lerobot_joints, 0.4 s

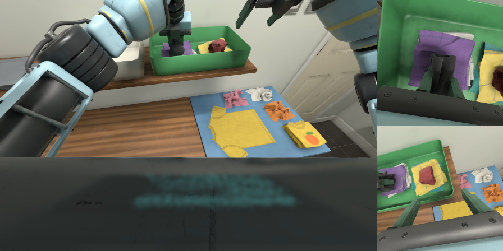R joints 96 33 -50 94 63 -102 37, 558 -202 1308, 60 11 -79, 19 -98 1, 94. L joints 102 -2 -67 40 61 -93 43, 648 52 1197, 35 3 -94, 9 -100 0, 29. Torso joints 520. Base. Head 0 54. Camera 80 0 1434, 58 0 -81, 0 -100 0
{"right_j1.pos": 95.7, "right_j2.pos": 33.3, "right_j3.pos": -49.5, "right_j4.pos": 94.0, "right_j5.pos": 63.2, "right_j6.pos": -102.1, "right_j7.pos": 37.0, "right_grip.pos": 86, "left_j1.pos": 101.9, "left_j2.pos": -1.8, "left_j3.pos": -67.2, "left_j4.pos": 39.8, "left_j5.pos": 61.1, "left_j6.pos": -93.2, "left_j7.pos": 42.8, "left_grip.pos": 26, "t1.pos": 519.7, "forward.pos": 0.0, "left.pos": 0.0, "turn_left.pos": 0.0, "pan.pos": 0.1, "tilt.pos": 54.4}

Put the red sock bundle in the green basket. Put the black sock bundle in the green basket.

{"right_j1.pos": 96.2, "right_j2.pos": 34.2, "right_j3.pos": -50.5, "right_j4.pos": 94.6, "right_j5.pos": 64.0, "right_j6.pos": -101.4, "right_j7.pos": 37.6, "right_grip.pos": 86, "left_j1.pos": 101.7, "left_j2.pos": -2.3, "left_j3.pos": -67.3, "left_j4.pos": 38.6, "left_j5.pos": 61.1, "left_j6.pos": -92.9, "left_j7.pos": 42.2, "left_grip.pos": 25, "t1.pos": 519.7, "forward.pos": -0.1, "left.pos": 0.1, "turn_left.pos": 0.0, "pan.pos": 0.0, "tilt.pos": 54.3}
